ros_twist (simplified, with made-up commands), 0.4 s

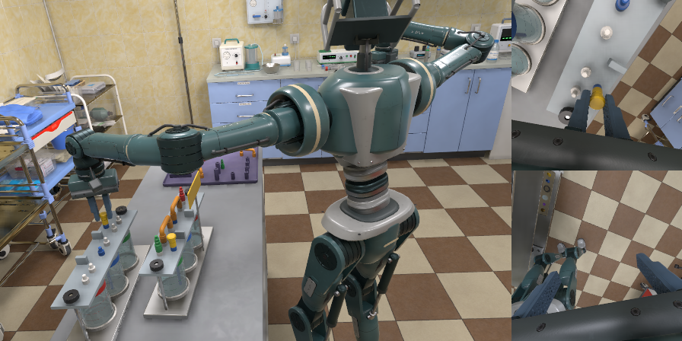R 280 -388 339, 0 0 -100, 0 -100 0, 110. L 280 679 186, 2 0 -100, 31 95 1, 20. Base. Camera -659 777 731, 75 -47 -46, -55 -83 -5

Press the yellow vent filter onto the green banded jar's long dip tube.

right_twist: {linear: {x: 0.000, y: 0.000, z: 0.000}, angular: {x: 0.00, y: 0.00, z: 0.00}}
right_gripper: {position: 0.110}
left_twist: {linear: {x: -0.001, y: 0.000, z: -0.022}, angular: {x: 0.00, y: 0.00, z: 0.00}}
left_gripper: {position: 0.000}
cmd_vel: {linear: {x: 0.000, y: 0.000}, angular: {z: 0.000}}
